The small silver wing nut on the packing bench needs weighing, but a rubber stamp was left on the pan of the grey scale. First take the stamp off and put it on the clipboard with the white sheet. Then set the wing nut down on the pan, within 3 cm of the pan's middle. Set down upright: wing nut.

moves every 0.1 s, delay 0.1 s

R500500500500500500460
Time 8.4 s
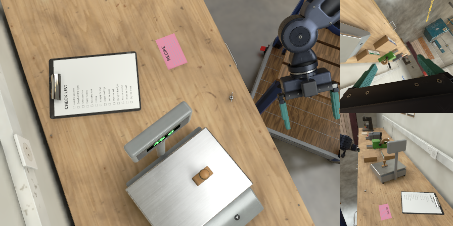C575 R594724308529554421595475518110e661633426

R496501499500499504460
R491503497501497509460
R483506494502494518500
R477508492504491525465
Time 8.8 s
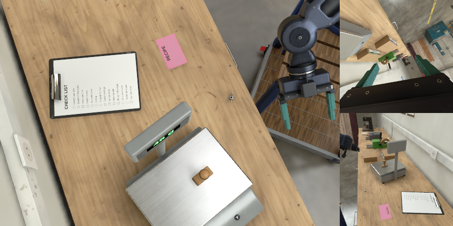C575 R592725307527556422596482520089e660633426

R473510491506488531500
R471511490508486534500
R470511491509484535500
R470510491510482535500
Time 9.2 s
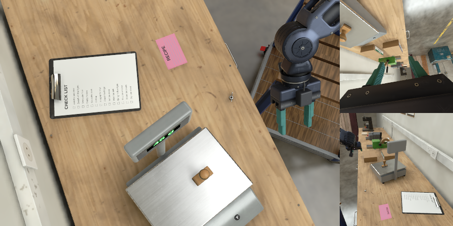C575 R581729303513571430591520537065e657634421

R470509492512481535500
R472510492513480534500
R472509493514479533500
R472509493515478531500
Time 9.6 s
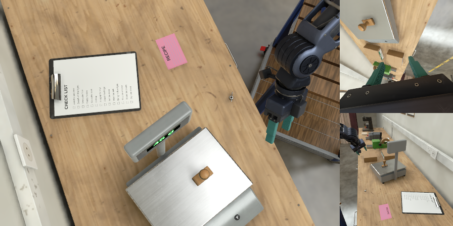C575 R571732300496582443564546561065e654636416

R472509493516477530500
R473509492517476528500
R472509493518475527500e493507475
R473510492519474525500
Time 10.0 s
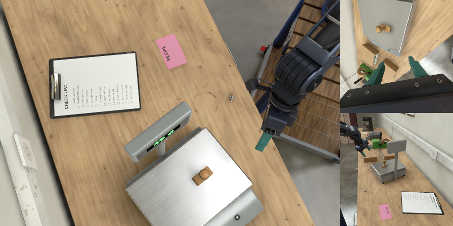C575 R561736298481588456525547584065e651638409

R472510491518471523500
R471511490516468520500
R470512488514466518500
R470514487513465516500
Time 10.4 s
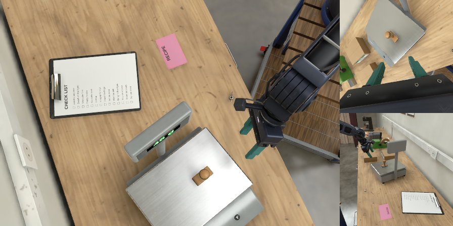C575 R552739295473589465486532593065e648640403

R471517486512466515500
R472518486511467514500
R476519487510470512500
R480520488509474510500
